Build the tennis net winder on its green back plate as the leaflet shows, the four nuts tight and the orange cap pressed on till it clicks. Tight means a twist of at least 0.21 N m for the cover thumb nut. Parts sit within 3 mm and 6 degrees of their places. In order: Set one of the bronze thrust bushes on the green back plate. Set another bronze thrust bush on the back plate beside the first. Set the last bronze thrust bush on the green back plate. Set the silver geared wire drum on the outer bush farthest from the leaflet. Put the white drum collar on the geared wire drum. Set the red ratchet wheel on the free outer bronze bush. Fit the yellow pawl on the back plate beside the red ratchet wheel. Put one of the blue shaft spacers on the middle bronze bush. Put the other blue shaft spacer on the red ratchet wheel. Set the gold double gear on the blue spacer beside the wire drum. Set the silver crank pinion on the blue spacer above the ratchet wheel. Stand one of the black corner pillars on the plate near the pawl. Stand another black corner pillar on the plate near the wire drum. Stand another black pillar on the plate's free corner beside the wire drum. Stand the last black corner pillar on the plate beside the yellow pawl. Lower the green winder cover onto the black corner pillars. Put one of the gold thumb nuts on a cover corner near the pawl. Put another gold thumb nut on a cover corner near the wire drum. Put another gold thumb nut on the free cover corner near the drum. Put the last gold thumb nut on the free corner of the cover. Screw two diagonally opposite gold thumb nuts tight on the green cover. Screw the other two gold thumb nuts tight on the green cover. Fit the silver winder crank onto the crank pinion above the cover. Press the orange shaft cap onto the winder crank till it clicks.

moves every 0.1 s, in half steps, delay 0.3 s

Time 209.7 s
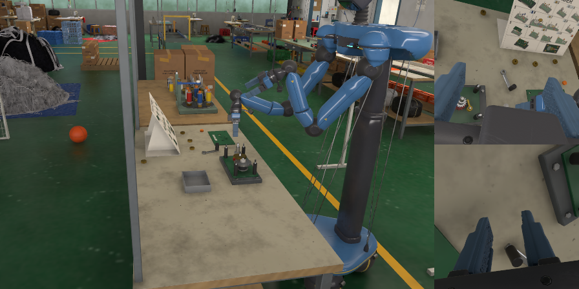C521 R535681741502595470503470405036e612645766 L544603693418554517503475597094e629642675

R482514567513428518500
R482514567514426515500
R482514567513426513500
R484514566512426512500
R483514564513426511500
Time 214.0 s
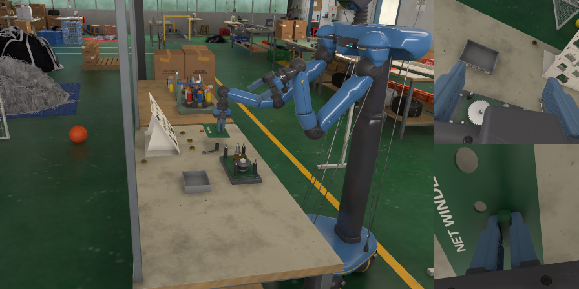C521 R514678754495600498598505518014e596632765 L548597648417555489471475592094e625639659

R509464403499500503500
R513466403498500504500
R519468404 L501498502
R526470404499498503500
R531474404
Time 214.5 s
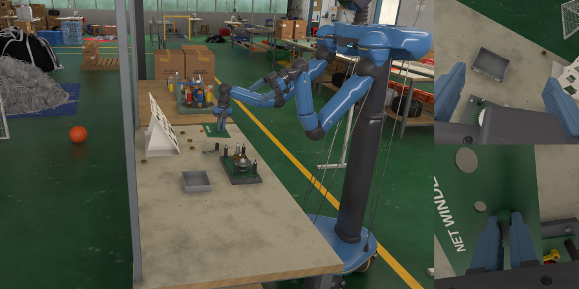C521 R514668727492600497598508518014e594628752 L549595639418554484466475590094e625638654

R537480407
R543482408
R548486410499500498500
R553492414500498496500
R561500419501498495500
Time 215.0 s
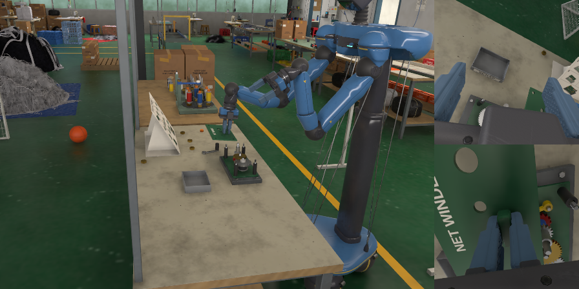C521 R522662700491600497598509518014e596624739 L549595639418554484465475590094e624638654

R565504423504498495500
R563506434504498495500
R557508447503498493500
R544508464
R530506477502500496500
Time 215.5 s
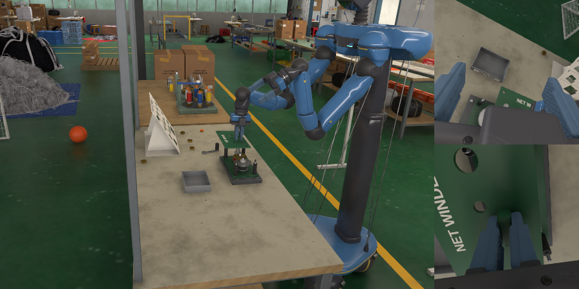C521 R538663677496600498598504520014e601622727 L549595639418554484465475590094e624638654

R514502489
hold
R501496502
hold
hold
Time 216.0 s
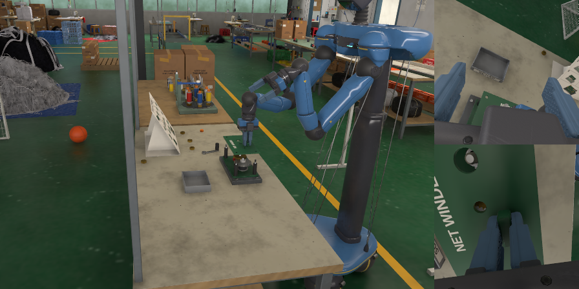C521 R546665669501600500598499520014e604621722 L549595639418554484465475590094e625638654

hold
R500496500501500502500
L503498501
hold
hold
R504510502501498502500
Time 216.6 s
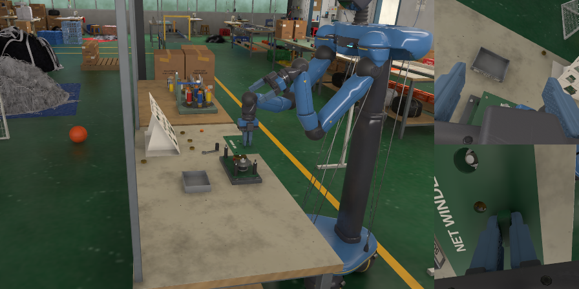C521 R546665669501600500598500520014e604621722 L549595639418554484465475590094e625638654

R504524502
R501530502
R500524500499500503500
R501514502
hold
hold
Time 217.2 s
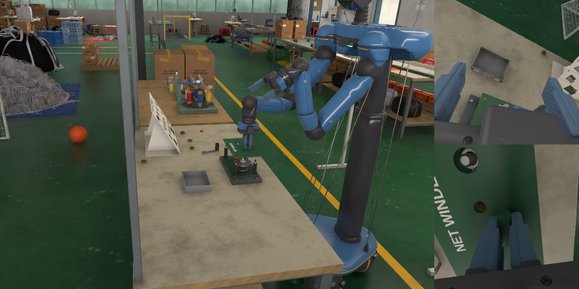C521 R547670669500600500598500521014e605622722 L549595639418554484465475590094e625638654

R500496500
R500500500501502502500
R502504499
R502506499
R500504500
R501504502
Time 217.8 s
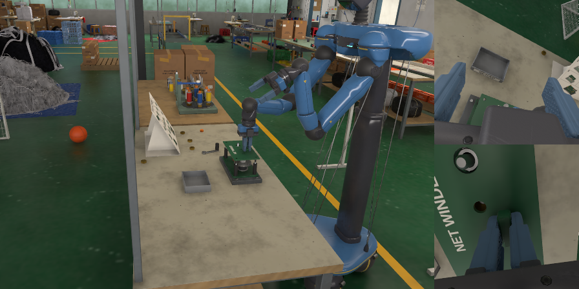C521 R547673669500600500598500520014e606623723 L549595639418554484465475590094e625638654

hold
hold
hold
R500506500
R500516500
